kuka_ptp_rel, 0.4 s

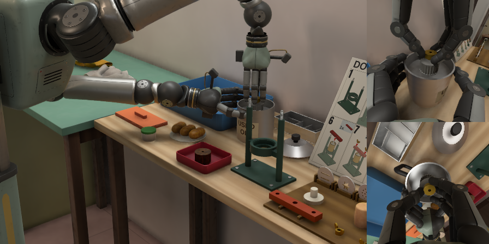R joints -55 137 37 87 -68 27 -79, 559 -408 979, -6 -3 -100, -90 -43 7, 19, tips 0 -15 144, 23 11 144, 0 22 147, -23 10 144. L joints 38 -11 -66 66 -6 -8 119, 551 -393 944, 41 -90 -13, -91 -42 -1, 101, tips 0 63 145, 23 -52 146, 0 -56 147, -23 -55 146. Torso joints 732. Base. Camera -899 -1193 1584, 75 54 -38, 57 -82 -2

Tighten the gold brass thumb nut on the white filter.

R: PTP_REL {A1 -0.79, A2 -2.53, A3 1.64, A4 -1.75, A5 -0.27, A6 1.89, A7 47.75}
R: GRIP(4.9)
L: PTP_REL {A1 0.00, A2 0.01, A3 0.00, A4 0.07, A5 -0.01, A6 -0.05, A7 0.01}
L: GRIP(97.2)
